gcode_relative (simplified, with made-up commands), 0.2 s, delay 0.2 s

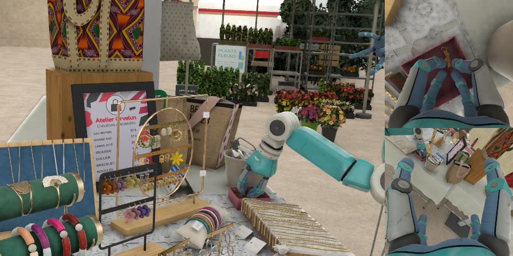R 402 -115 400, 13 94 -30, 95 -20 -22, 126, tips 0 -73 123, 72 0 123, 0 72 123, -72 0 123. L 291 542 32, 38 12 -92, 92 -16 36, 16, tips 0 15 123, 15 0 123, 0 -14 123, -14 0 123. Camera -587 1422 460, 77 -60 -21, -60 -80 5

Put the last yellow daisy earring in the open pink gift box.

T2 G91 G1 X-0.4 Y0.4 Z11.7 A0.0 B0.0 C0.0 S15.9
